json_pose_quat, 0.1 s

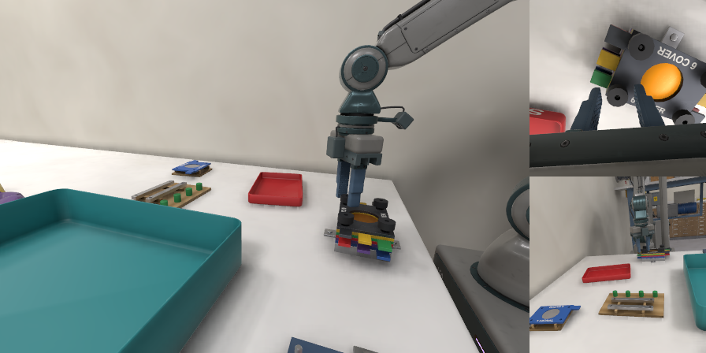R 394 34 63, -1 0 -100, -44 90 0, 39. Base. Camera 416 521 231, 28 -92 -28, -96 -29 2
{"arm": {"position": [0.394, 0.034, 0.063], "rotation": [0.003, 0.227, -0.974, 0.000], "gripper": 0.039}, "base": [0.000, 0.000, 0.000]}

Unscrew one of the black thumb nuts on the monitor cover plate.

{"arm": {"gripper": 0.011}}
